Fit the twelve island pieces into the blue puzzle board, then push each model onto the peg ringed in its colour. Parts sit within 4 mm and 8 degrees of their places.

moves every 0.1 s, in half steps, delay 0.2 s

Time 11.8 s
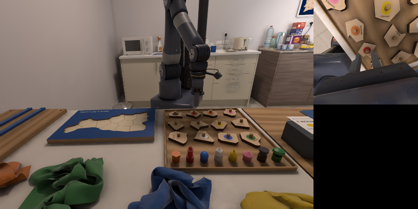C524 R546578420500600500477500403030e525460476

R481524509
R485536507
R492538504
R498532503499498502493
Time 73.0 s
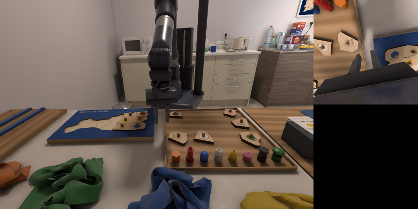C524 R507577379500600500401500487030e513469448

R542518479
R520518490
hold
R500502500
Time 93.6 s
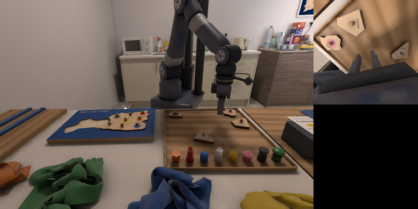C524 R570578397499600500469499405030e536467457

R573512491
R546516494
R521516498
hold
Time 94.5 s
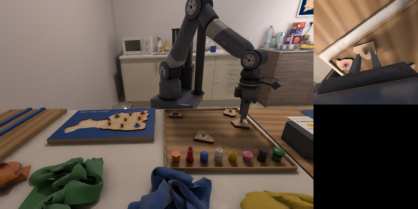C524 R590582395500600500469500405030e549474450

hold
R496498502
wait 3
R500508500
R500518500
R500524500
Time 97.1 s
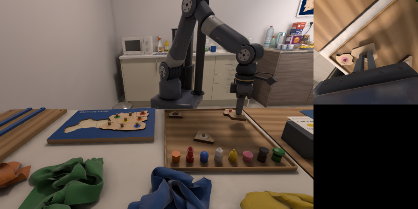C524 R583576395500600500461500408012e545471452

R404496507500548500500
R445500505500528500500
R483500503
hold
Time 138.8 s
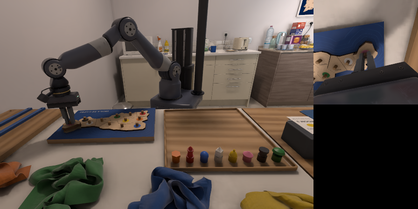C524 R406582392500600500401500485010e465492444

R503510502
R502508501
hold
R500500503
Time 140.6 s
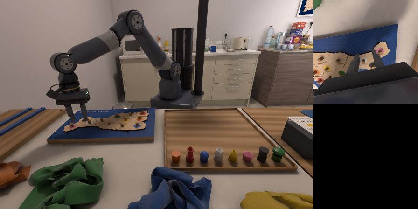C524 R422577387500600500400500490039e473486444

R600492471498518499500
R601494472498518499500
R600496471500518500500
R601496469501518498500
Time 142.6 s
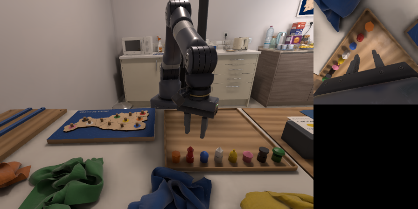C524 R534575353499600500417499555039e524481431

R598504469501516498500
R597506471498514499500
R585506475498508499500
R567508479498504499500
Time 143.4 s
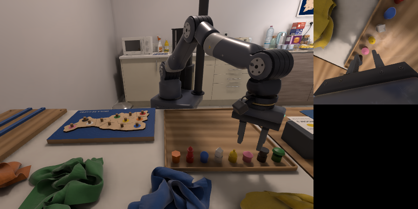C524 R569578343500600500427500568039e542496420

R499498502500500500500
hold
R499498502
hold
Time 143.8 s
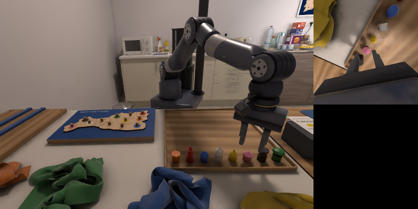C524 R570579342500600500427500568039e543498420

hold
R498498503
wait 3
R498512503
R498526506
R498536506
R498538503
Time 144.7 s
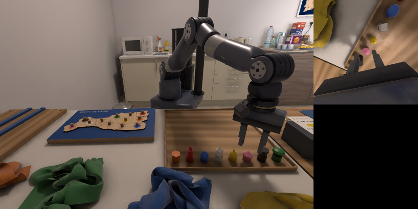C524 R569581343500600500427500568039e543498420

R499530502
R499518502
hold
hold
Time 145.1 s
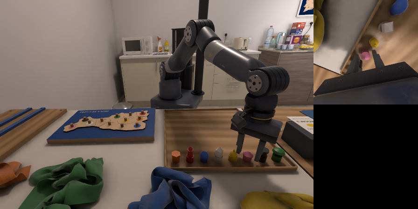C524 R569588343500600500427500568039e543500418

R499498502500500500460
hold
hold
hold
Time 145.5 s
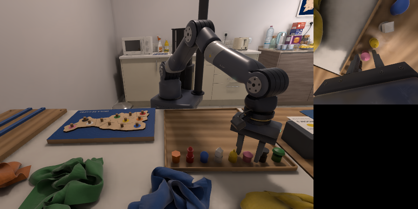C524 R569589343500600500427500568034e543500418

hold
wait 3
R500482503
R500464503
R499444502
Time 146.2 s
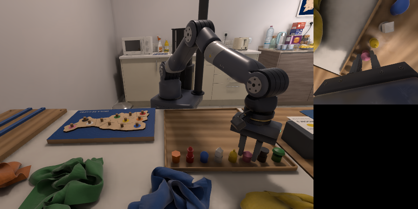C524 R569589343500600500427500568026e543500418

R496434502
R476444510
R451464517
R424478524
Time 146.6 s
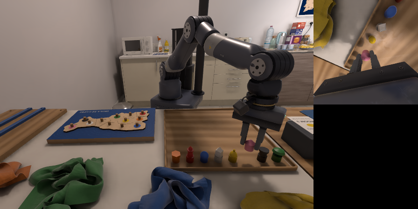C524 R569577343500600500427500568026e542497420

R406486531
R398490535
R398494535
R398496535
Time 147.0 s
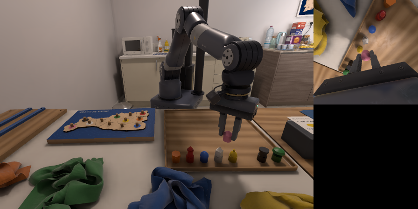C524 R551573348500600500427500568026e534488426

R397496534
R397496534
R397496534500498500500
R399496534
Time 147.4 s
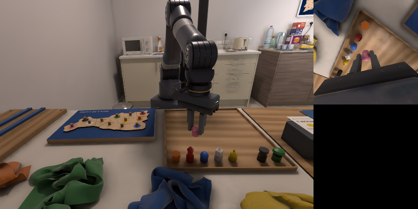C524 R528572355500600500427500568026e524480432

R399498534
R397498534
R397498534
R397498534
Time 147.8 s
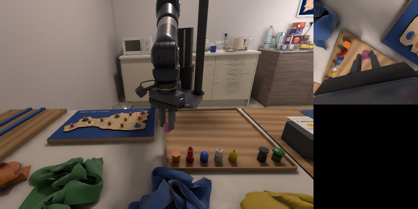C524 R506572362500600500426500567026e514476437

R397498534
R398498535
R399498534
R397498534
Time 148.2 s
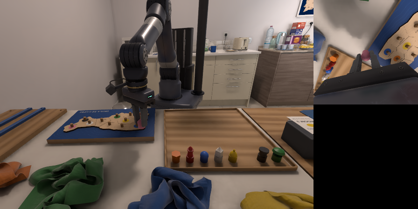C524 R483572369500600500426500567026e505475441

R397500534500498500500
R397500534
R398500533
R399500534
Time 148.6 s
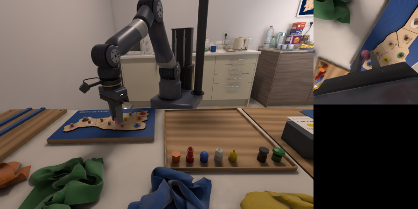C524 R460572376501600500426501567026e495475443

R399502534
R397502534
R398504533
R401506532
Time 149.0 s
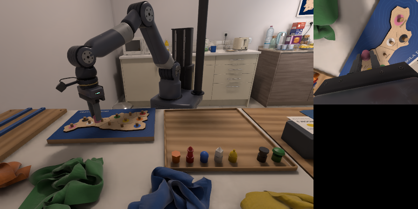C524 R437572382501600500425500567026e485479444

R402508533
R413510529499498502500
R428512525
R454514516
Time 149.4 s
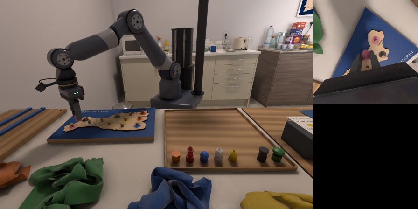C524 R415574389501600500425500567026e473486445

R477512508
R492506504
hold
hold
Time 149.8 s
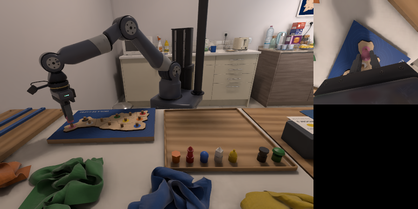C524 R406577392500600500425500566026e466491445

hold
hold
hold
R503500500
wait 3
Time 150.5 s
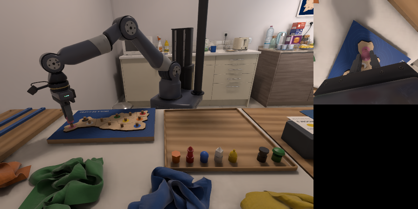C524 R406577391500600500425500566026e466491445

R502500501
R503504502
R502508504
R500510503
R502510501
R502510501
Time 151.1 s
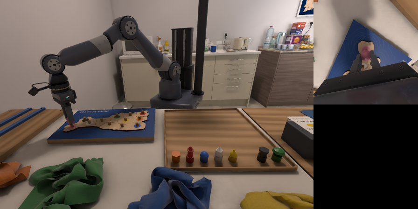C524 R407579392500600500425500566026e466491445

R502510501
R500512500
R499508502
R500508503
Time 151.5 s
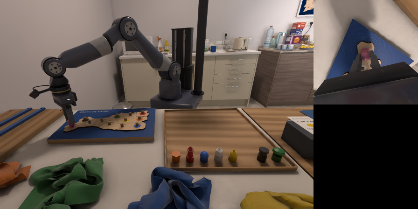C524 R407581392500600500425500566026e466492444

R502506501500500500510
R502504501500500500509
hold
hold
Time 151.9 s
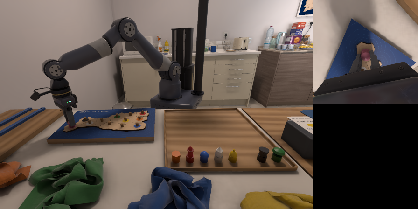C524 R407583392500600500425500566030e465493444

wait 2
R502482501
R503464502
R511454498
R526454491
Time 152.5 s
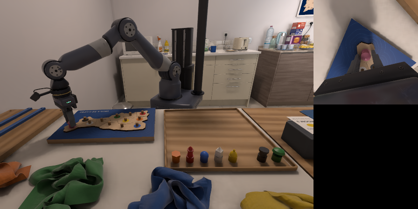C524 R407583392500600500425500566035e465493444

R556466481
R585478470
R602488465
R606492465500502500500
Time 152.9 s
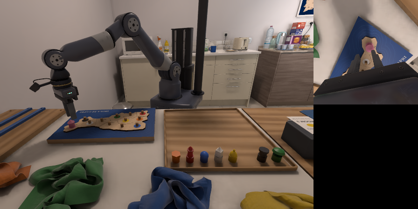C524 R413574389500600500425500566035e470487445

R604494464
R607494464
R604496464
R604498464
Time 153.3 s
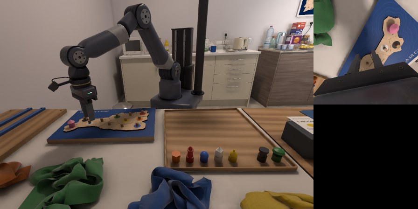C524 R436572381500600500426500567035e483480444

R606498463
R607498464
R606498465500502500500
R603498466
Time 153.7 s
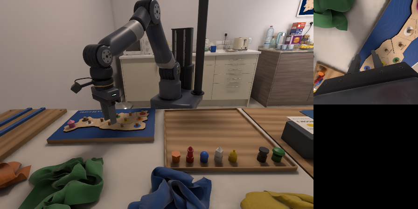C524 R459572373500600500425500567035e494477442

R606498463
R606498463
R604500464
R604500464
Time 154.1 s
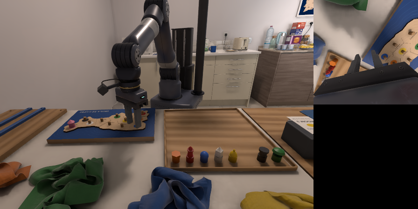C524 R483572366499600500426499567035e504476439

R604500464
R604500464500502497500
R602502465
R603504463
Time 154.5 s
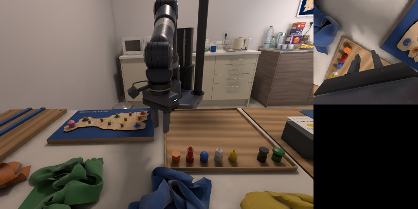C524 R506572357499600500426499567035e513478434

R604504464
R603506466500500500500
R591508469
R575512475
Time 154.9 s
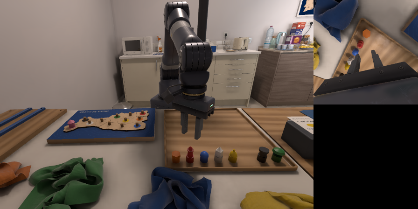C524 R530573349500600500427500568035e523483428

R549514483
R526512491
R511506498
hold
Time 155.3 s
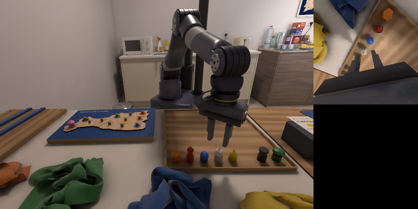C524 R546576344500600501427499568035e531490423

hold
hold
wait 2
R496498502
hold
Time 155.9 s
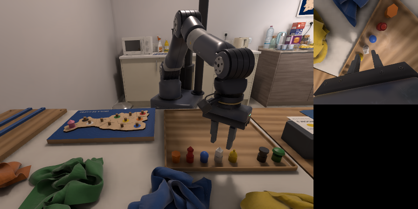C524 R548577343500600500427500568035e532491422

hold
R498498503
hold
hold
R500508503
